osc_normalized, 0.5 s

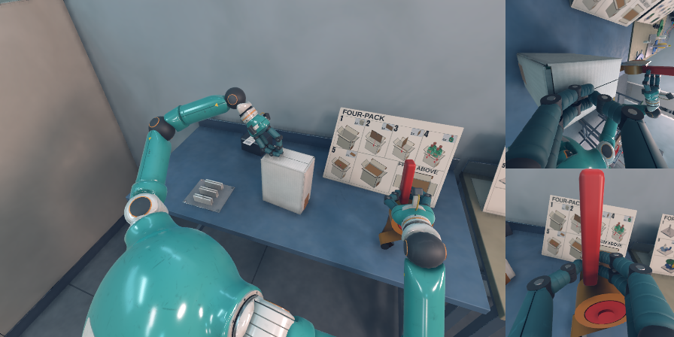R 589 -343 1074, 90 35 -26, 41 -90 18, 16, tips 0 -16 145, 12 17 147, -12 16 146. L 536 60 1079, 12 -69 -71, 11 -70 70, 0, tips 0 6 144, 12 -2 145, -12 -2 145. Base. Camera -61 -374 1624, 56 53 -64, 65 -76 -5

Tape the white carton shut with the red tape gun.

[0.012, 0.169, -0.066, 0.767, 0.150, -0.144, 0.99, 0.000, 0.000, 0.000, 0.000, 0.000, 0.000, 0.000, 0.000, 0.000, 0.000, 0.000, 0.000, 0.000, 0.000, 0.000, 1.00, 0.000, 0.000, 0.000, 0.000, 0.000, 0.000, 0.000, 0.000, 0.000, 0.000, 0.000, 0.000]
